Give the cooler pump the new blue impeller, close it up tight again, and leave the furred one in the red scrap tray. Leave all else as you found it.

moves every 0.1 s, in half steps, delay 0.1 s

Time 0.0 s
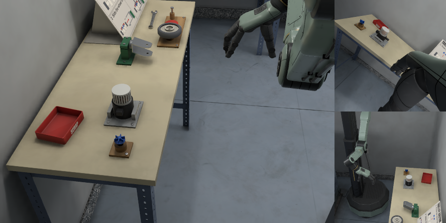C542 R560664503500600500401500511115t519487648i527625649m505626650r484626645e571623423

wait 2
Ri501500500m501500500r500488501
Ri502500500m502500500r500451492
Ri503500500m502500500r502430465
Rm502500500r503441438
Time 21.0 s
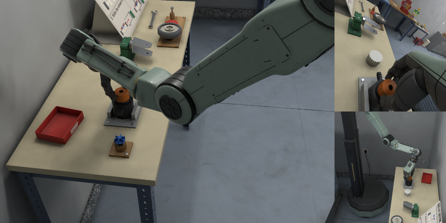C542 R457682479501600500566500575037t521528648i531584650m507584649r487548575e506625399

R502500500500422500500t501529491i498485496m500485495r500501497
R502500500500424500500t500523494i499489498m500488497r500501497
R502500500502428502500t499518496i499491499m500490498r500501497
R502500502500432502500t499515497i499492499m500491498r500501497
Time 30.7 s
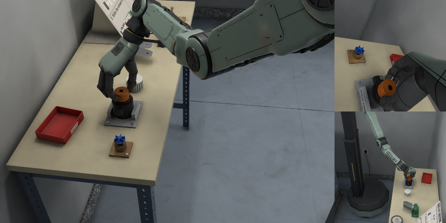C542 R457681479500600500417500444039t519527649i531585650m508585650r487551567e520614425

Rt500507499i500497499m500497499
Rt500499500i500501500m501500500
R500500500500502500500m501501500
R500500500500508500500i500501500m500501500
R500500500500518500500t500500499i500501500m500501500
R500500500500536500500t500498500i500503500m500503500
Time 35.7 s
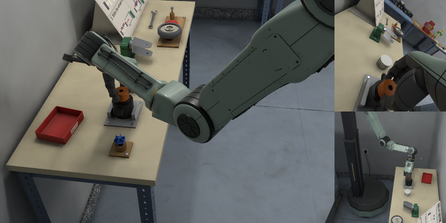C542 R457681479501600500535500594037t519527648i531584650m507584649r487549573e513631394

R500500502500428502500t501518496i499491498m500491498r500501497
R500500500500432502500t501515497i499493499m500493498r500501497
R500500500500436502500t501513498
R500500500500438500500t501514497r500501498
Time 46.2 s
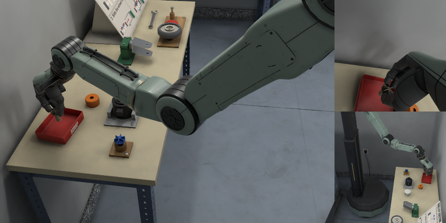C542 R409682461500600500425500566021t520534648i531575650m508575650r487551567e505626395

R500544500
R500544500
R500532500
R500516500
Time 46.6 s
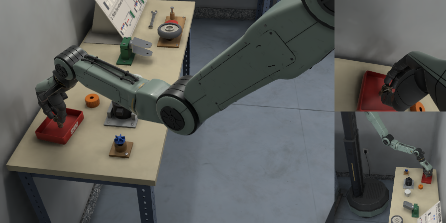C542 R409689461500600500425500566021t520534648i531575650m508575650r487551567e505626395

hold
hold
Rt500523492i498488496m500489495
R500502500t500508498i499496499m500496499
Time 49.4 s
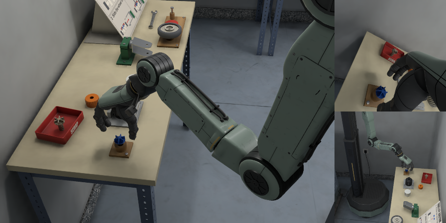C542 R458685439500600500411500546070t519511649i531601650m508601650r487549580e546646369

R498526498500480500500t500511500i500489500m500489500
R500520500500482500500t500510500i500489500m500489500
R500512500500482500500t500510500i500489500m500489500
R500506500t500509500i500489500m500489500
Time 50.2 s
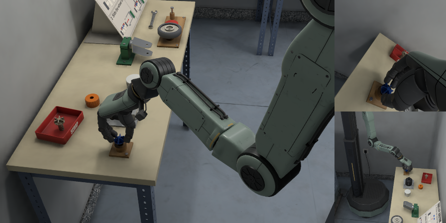C542 R458690439500600500404500529024t519532650i531575651m508575651r487549580e545645371

R502476500t501511496i498495498m500496497r500500497
R500462502500498500500t502518494i498491497m499492496r500500496
R500450504500496500500t503519494i499490497m499491496
R499442526500496500500t502520494i499488496m500490496r500500497
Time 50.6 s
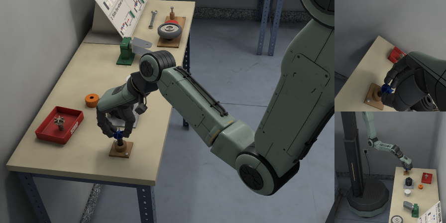C542 R458684439500600500404500528022t519534649i531576650m508575650r487549577e544645371

R496442552500496500500r500500497
R495456574498494500500t502519495r500500497
R498472586498494500500r500501497
R498482590500494500500r500501497
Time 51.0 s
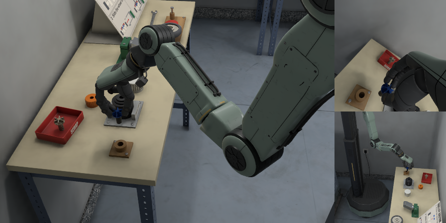C542 R458673454500600500403500524022t519534649i532575650m509575650r487549573e536641385

R498488588
R496494586500496500500t503520495r500501497
R496498584502494500500
R499504568502494500500
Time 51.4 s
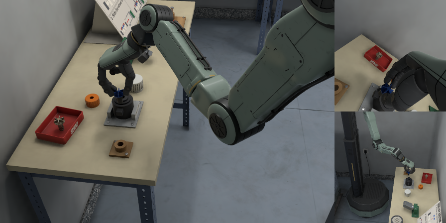C542 R457671473500600500402500520022t519533649i532575650m509575650r487550569e530634401

R500510544r500501498
R499506520502498500500
hold
R500498498
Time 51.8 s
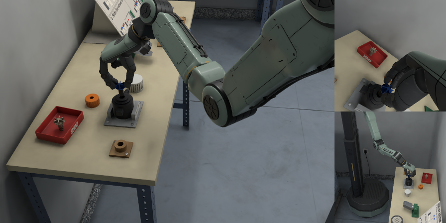C542 R457672479500600500402500518022t519533649i532575650m509575650r487551567e529631406

hold
R500504500
R500514500
R500524500
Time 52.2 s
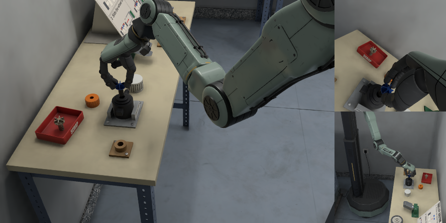C542 R457674479500600500402500518022t519533649i532575650m509575650r487551567e529632405

R500528500
R500530500
R500528498
R500524500t504520494i497489497
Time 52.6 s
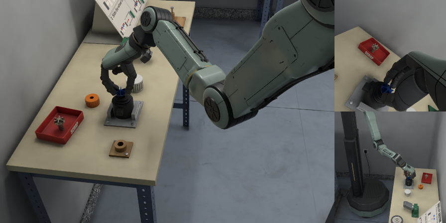C542 R457680479500600500402500518022t519533649i532575650m509575650r487551567e529632405

R500514500
hold
hold
Rt501510498i499494499m499496499
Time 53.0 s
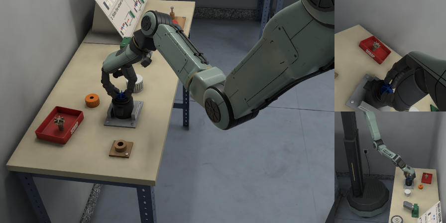C542 R457682479500600500402500518022t520533649i531575650m509574650r487551567e530632404

Rt499500500i500499500m500499500
Rt500499500i500501500m500501500
hold
Rt500500499i500501500m500501500
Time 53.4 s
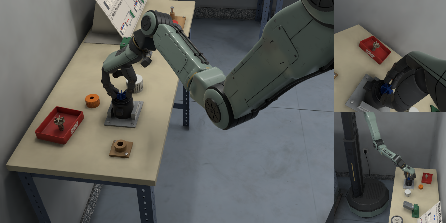C542 R457682479500600500402500518025t520531649i531577651m508575650r487551567e530632404

R500498500500502500500t500499500i500501500m500501500
R500480500500504500500t500496500i500505500m500506500r500500501
R498456500500506500500t500492500i500510499m500511500r500498506
R486432507500510500500t500491500i500511499m500512500r500497508
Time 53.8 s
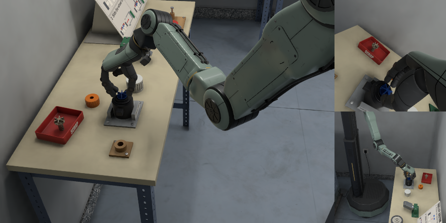C542 R457679479500600500402500520032t520529649i531580651m508579650r487551568e530633404

R467422515500510500500t500490500i500511500m500511500r500497508
R441444529500510500500t500490500i500510500m500510500r500499506
R420478540498510500500t500490500i500510500m500511500r500500504
R418518540500508500500t500489500i500511500m500511500
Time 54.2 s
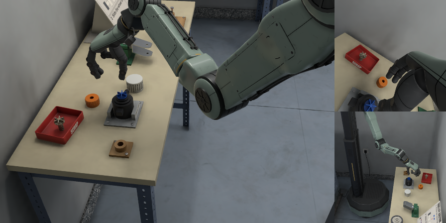C542 R447666484500600500404500528058t520516649i531594650m508594650r487548577e524628409

R427548533502508500500t500489500i500511500m500511500r500500502
R447568524502510500500t500490500i499510500m500510500r500500501
R461574518502510502500t500495500
R473576513502508502500i500503500
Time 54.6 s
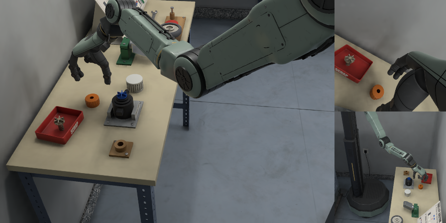C542 R433677491501600499406501534085t520504649i531608650m508608650r487548580e514619416

R480570509502508502500
R488552505502508502500
R496524502
R502506500
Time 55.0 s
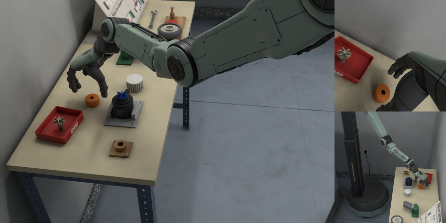C542 R429690493500600500408501539087t519503649i531609650m508609650r487548580e509614419

hold
hold
hold
R498514502t500501500i500499500m500499500
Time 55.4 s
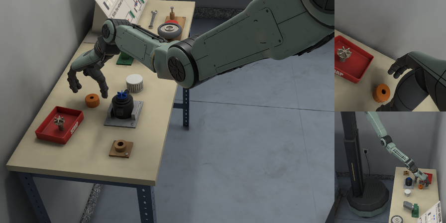C542 R429690493500600500408500539087t519503649i531609650m508609650r487548580e510614418

R498526502t500504500i500496500m500495500
R498532502t500508500i500493500m500492500
R498532502t500510500i500490500m500490500
R500526500t500511500i500489500m500489500
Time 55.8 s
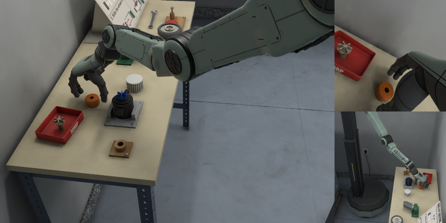C542 R429696493500600500408500539072t520510649i531602650m508602650r487548580e507610422

R500516500t500510500i500489500m500489500
R500508498t500510500i500489500m500489500
Rt500509500i500489500m500489500
R500500500t500509500i500494500m500495500
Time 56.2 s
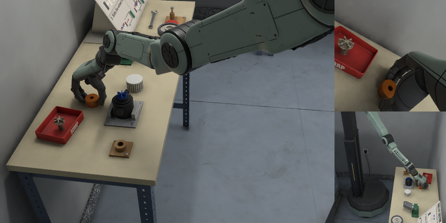C542 R429699493500600500408500539049t520521649i531590650m508589650r487548580e507608423

R500496500500498500500t500503500i500495500m500495500
R500476500500488500500t500507499i499495499m500495499
R500454500500476500500t502526493i498485496m499485495r500501497
R504436500500470500500t504543484i497479493m499479491r500500496
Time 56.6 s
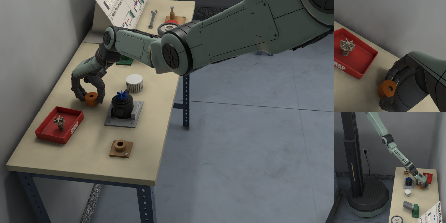C542 R428694493500600500405500531039t520525649i531583650m508584650r487548579e508609423

R508428496500468500500t504538487i498481495m499481493
R516426491498466500500t503533490i498483496m499483494r500500497
R523428487498466500500t503529491i499485496m500485494r500500497
R535434482498466500500t502524494i499487497m500488496r500500497
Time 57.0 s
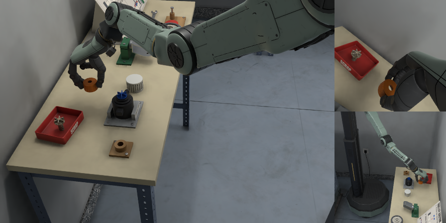C542 R432678492500600501400500506037t520527648i531583650m507584650r487549574e511610424

R547444476498466498500t501518496i499490498m500491497r500501497
R557454473498466498500t501514497i498493498m500493497r500501497
R561466469498466500500t501511498i499494499m500494498r500501497
R567482467498466498500t500511498i499495499r500501497
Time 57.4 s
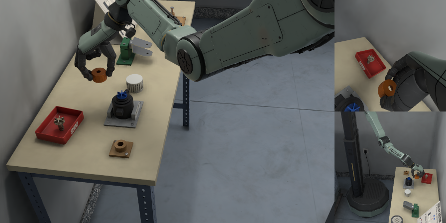C542 R442668487500600501401500483038t520526648i531583650m508584649r487549571e515613423

R567500465498466498500t501516496i499492498m500492497
R559520471498466498500t501521495i499490497m500490497r500501498
R545538478496466498500t502522495m500489497r500502499
R523542487498466498500t502526494i498488497m500488496
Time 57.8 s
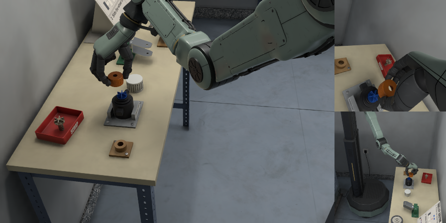C542 R455669480499600501409500459038t519526648i531583650m508584649r487551568e521618421

R506536496498470498500t503527493i498487497m499487496
R500518500498482498500
R500504500t502526493
hold
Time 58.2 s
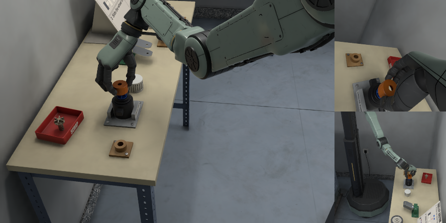C542 R457676479500600500418500443038t519526648i531583650m507584650r487552568e520614425

Rt502524494i498488497m500488496
hold
hold
R500514500t502523494i499489497m500489496
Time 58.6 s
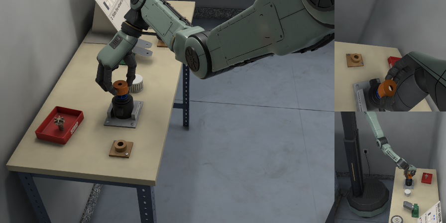C542 R457675479500600500418500443038t519526648i530583650m508584650r487552568e520614425

R502526500
R502526500
R502522500502502500500
R500512500502518500500
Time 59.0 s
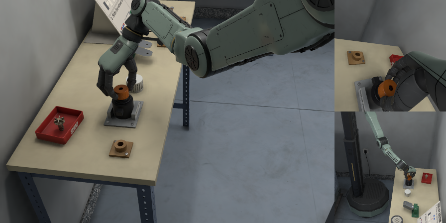C542 R457680479500600500417500444038t519526648i531583649m508584649r487552568e519613426

R500504500500536500500
R500500502500552502500t502524494i498487497m500488496
R500500502500564502500
R500500502500570500500
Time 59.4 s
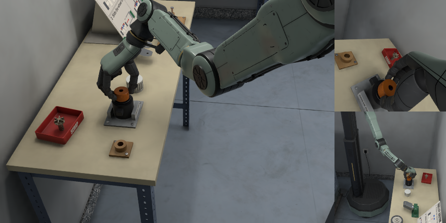C542 R457681479500600500404500472038t520527648i531583650m508584649r487552568e524621419

R500500500502572500500
R500500500502572500500
R500500500500570500500
R500500500500568500500
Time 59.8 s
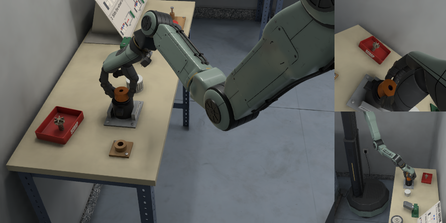C542 R457681479500600500403500526038t520526648i531583650m508584649r487552568e530633404

R500500500502564500500
R500500500502562500500
R500500500500562500500
R500500500500560500500
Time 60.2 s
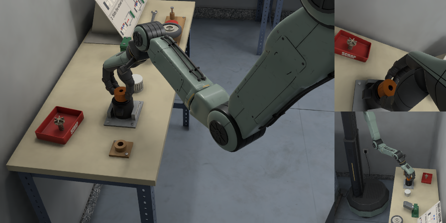C542 R457681479500600500432500573038t520526648i531583650m508584649r487552568e531638392

R500500500500560500500
R500500500500560500500t501523494i498488497
R500500500500560500500
R500500500502562498500
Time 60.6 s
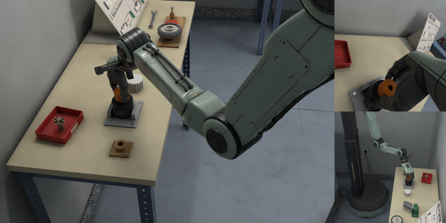C542 R457682479499600500471500596038t520526648i531583650m508584649r487552568e528638389

R500500500500564498500
R500500500500566500500
R500500500500570500500
R500500500500574498500
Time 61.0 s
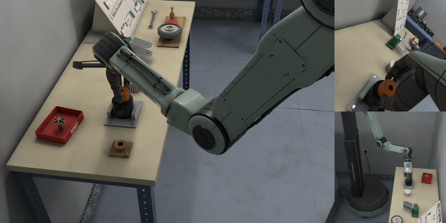C542 R457682479499600500522500598038t519526648i531583650m508584649r487552568e519634392

R500500500500574498500
R500500500500574500500
R500500500500574500500
R500500500500568498500
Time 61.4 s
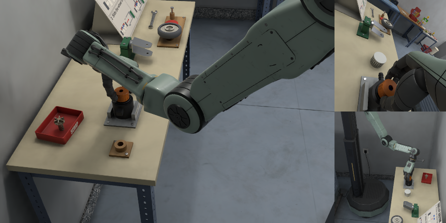C542 R457682479500600500566500575038t519526648i531583650m508584649r487552568e508627397

R500500500498560500500
R500500500498540500500
R500500500500516500500
hold
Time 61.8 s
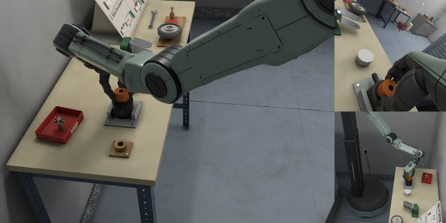C542 R457682479500600500589500545038t519526648i531583650m508584649r487552568e498614407

hold
Rt502516497i499492498m500492498
Rt500504500i500498500m500498500
Rt500499500i500501500m500501500
R500500500500498500500
R500500500500492500500t500500499i500501500m500501500
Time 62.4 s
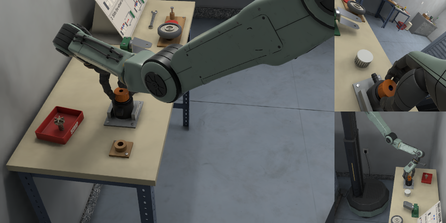C542 R457682479500600500589500545040t519525649i531584650m508585650r487552568e497614407

R500500500500484500500t500499500i500501500m500501500
R500500500500464500500t500497500i500504500m500504500
R500500500500444500500t500494500i500507500m500508500r500498504
R500500498500434500500t500495500r500497507
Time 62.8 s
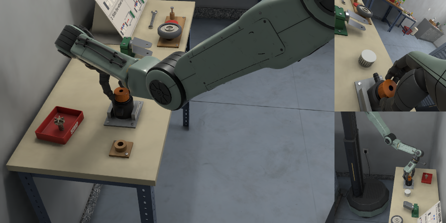C542 R457682480500600500581500558044t519523648i531586650m508587650r487552568e501619404

R500500498502428500500t500498500m500503500r500497508
R500500500502424500500r500499506
R502500500500426502500r500499505
R502500500500428502500
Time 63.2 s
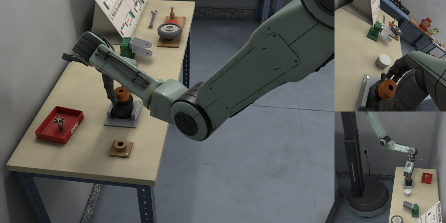C542 R457682479501600500540500592054t519519648i531592650m508593650r487549576e514631394

R500500500500430502500
R500500500500434502500r500500501
R500500500500434502500
R500502500500436502500
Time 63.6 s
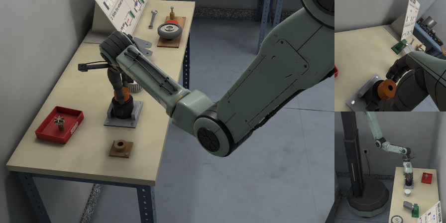C542 R457681479501600500481500598054t519519648i531592650m508593650r487548579e527638389

R500500502500438502500
R500500500500440500500
R500500500498440500500
R500500502498438502500
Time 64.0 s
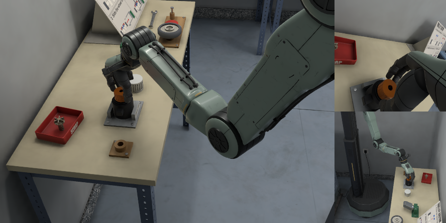C542 R457681479501600501442500582054t519519648i531592650m508593650r487548580e530639390

R500500502498438502500
R500502500498438500500
R500500502498438500500
R500500500498434500500
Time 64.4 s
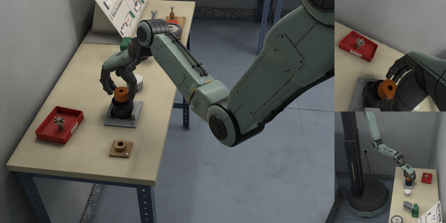C542 R457682479501600500411500546054t519519648i531592650m508593650r487548580e531636397

R500498500498430502500
R500498502498428500500
R500500500500428500500
R500500500500428500500
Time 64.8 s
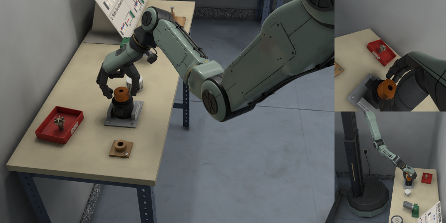C542 R457682479500600500400500495054t519519648i531592650m508593650r487548580e528629410

R500498500498434500500
R500496500498444500500
R502498500500466500500
hold
